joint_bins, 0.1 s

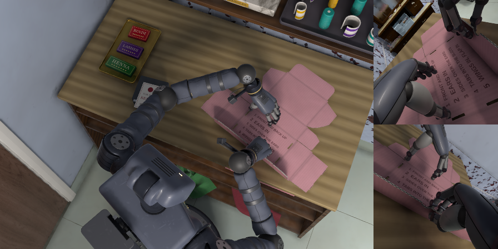R joints 35 16 -53 120 5 -101 53, 483 -23 60, 11 1 -99, 99 7 11, 0, tips 18 43 122, 27 55 124, 4 56 124, -12 57 122, -27 56 109. L joints 58 21 -49 68 80 -78 -50, 607 69 46, -1 0 -100, -12 99 0, 84, tips 15 1 125, 21 -97 126, 4 -98 125, -12 -99 122, -28 -99 105. Torso joints 620. Base. Camera -53 -334 1749, 23 31 -92, 74 -67 -4

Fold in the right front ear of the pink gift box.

128 128 128 128 128 128 128 0 128 128 128 128 127 127 128 128 128 128 128 128 128 128 128 128 127 128 128 128 128 129 231 128 130 127 128 128 128 128 126 128 128 128 128 128 128 128 128 128 128 128
